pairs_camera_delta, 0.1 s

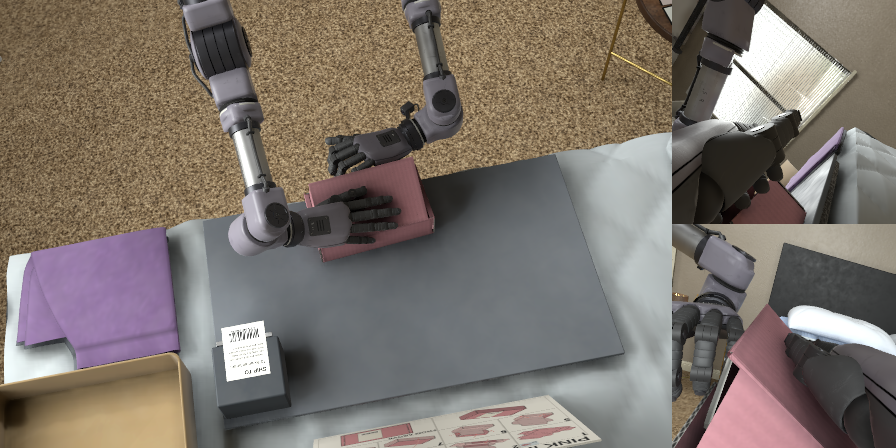R 20 -11 1676, 37 5 93, 92 -20 -35, 29, tips 52 105 74, 30 144 97, 5 154 102, -20 144 99, -38 94 107. L 22 -94 1735, -52 70 49, 75 12 65, 0, tips 65 -95 80, 24 -81 105, 5 -84 111, -14 -78 106, -33 -68 91. Base. Camera 2216, -9 -48 -87

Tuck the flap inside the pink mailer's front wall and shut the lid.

R: position x=+0 y=+1 z=+3 rotation rx=-1.0 ry=-0.3 rz=-0.5 grip=+1 thumb thumb_x=+3 thumb_y=-1 thumb_z=+0 index index_x=+0 index_y=+0 index_z=+0 middle middle_x=+0 middle_y=+0 middle_z=+0 ring ring_x=+0 ring_y=+1 ring_z=-1 little little_x=-1 little_y=+2 little_z=-1 | L: position x=+0 y=+1 z=-2 rotation rx=+0.1 ry=-0.1 rz=-0.1 thumb thumb_x=+0 thumb_y=-1 thumb_z=+0 index index_x=+0 index_y=+0 index_z=+0 middle middle_x=+0 middle_y=+0 middle_z=+1 ring ring_x=+0 ring_y=+0 ring_z=+0 little little_x=+0 little_y=-2 little_z=+0 | base forward=+0 left=+0 turn_left=+0.0
